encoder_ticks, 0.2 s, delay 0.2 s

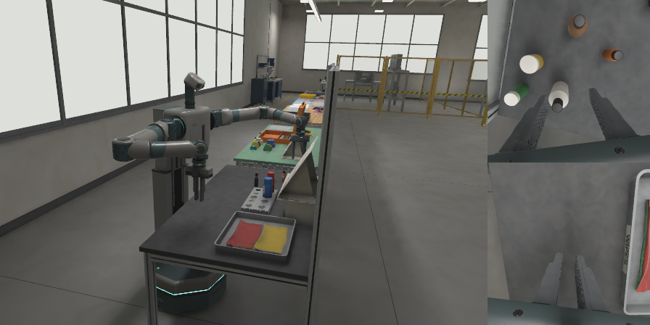R joints 84 79 -85 127 -92 90 -47, 438 -425 159, 0 0 -100, 100 9 0, 20. L joints 97 69 -101 87 -87 86 -34, 585 557 165, -1 -1 -100, -78 -63 1, 66. Torso joints 734. Base. Camera 1399 -1708 832, -46 84 -29, 87 49 3
3004,2942,1079,3490,1005,3074,1511,20,3156,2833,900,3036,1060,3030,1665,66,734,0,0,2048

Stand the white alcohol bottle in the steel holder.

3004,2942,1079,3490,1005,3074,1511,20,3136,2839,903,2972,1056,3012,1610,66,734,0,0,2048
